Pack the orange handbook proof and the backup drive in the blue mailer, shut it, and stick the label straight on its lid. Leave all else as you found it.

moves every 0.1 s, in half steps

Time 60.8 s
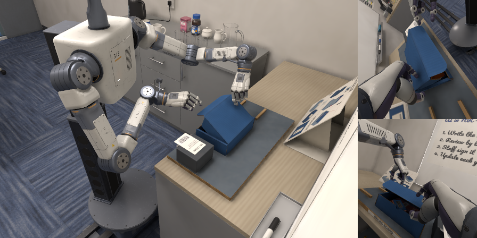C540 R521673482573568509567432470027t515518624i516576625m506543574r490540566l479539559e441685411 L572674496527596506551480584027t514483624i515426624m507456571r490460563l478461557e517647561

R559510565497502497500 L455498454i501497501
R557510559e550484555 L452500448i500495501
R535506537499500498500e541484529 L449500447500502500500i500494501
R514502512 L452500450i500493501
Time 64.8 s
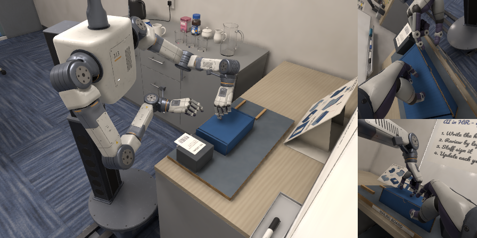C540 R522684484578563506561428467022t515521624i515573625m506543574r490540566l479539559e442684411 L555687486529595507552478582029t514484624i515422626m507456571r490460563l478461557e509656563

R437476422504514480500t500503500e452502438 L497508505
R437480422504512480500e450498438 L502490506i500499500
R439488423502512480500t501514497i502487497m500500498r500500498l500501498e450492438 L507472508501500502500t501496500i500505500m500500503r500500503l501500502
R442494426503512482500t500504499i500496499m499500500r499500500l500501500e451488440 L511454509497498503500
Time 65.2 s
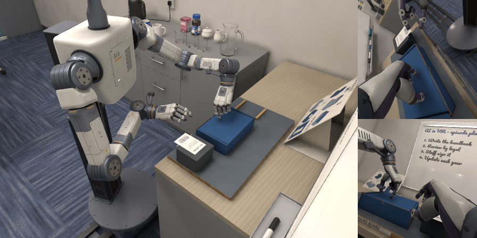C540 R509679468586552500547421461015t515525624i516568625m506543574r490540566l479539559e432684398 L555685488529595507552478582029t514483624i516422626m507457572r490460564l478461558e510656564

R444500426503512482500t501513497i501487497m500500498r500500498l500501498e452486442 L518452509489496506500t501496500
R445504429503510484500t499494502i498507502m500500501r500500501l500500501e452484444 L526466508480492511500t501496500i500506500
R445508429503510484500m500500501e453480446 L530478507474488517500i499506500
R446508431503510484500i499509502e454478450 L532488507471484520500t500497500
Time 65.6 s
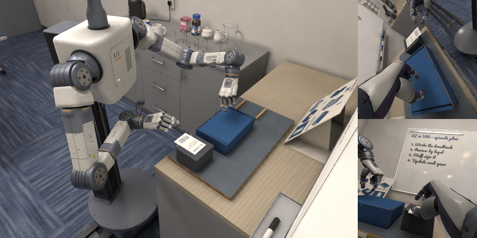C540 R499679454590543496537418456008t516531623i516563624m506543573r490540565l479540558e422680386 L558678489523597499550489586021t515479624i515429626m507457574r490460566l479461559e510654564

R457508447503508489500 L533490504471484520500t500497500i500506500
R479504473 L533490504468484519500t500496500i501506500
L532490507468486519500t500496500i501507500
L532492507468486519500t500496500i501507500
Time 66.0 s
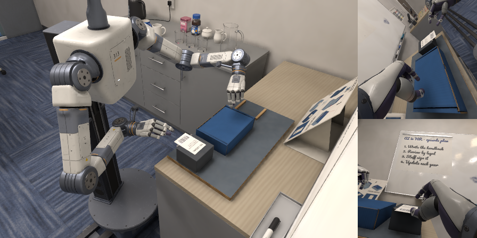C540 R492680445593537492529416454017t515525624i515569625m506543574r490540566l479539559e417677381 L565675489509597476538519591013t515474624i516437626m507457574r490460566l479461559e509656563

L532492507468484519500t500496500i500506500
L531492505468484519500t500496500i500505500
L531492505468484519500t500496500
L531492505468486519500t500496500
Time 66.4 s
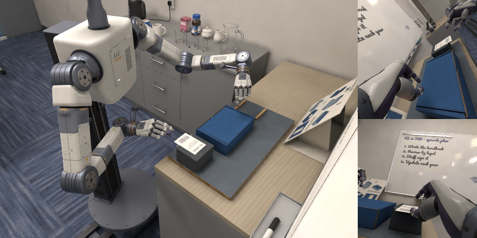C540 R492680445593537492529416454017t515525624i515569625m506543574r490540566l479539559e417678381 L571673489500589455524543587005t515470624i516443626m507457574r490460566l479461559e508658561

L531492505469484521500t500495500
L531492505469484521500t500495500
L524496503475488514500t500495500
L511498501487494506500t500497499i501504498m500500499
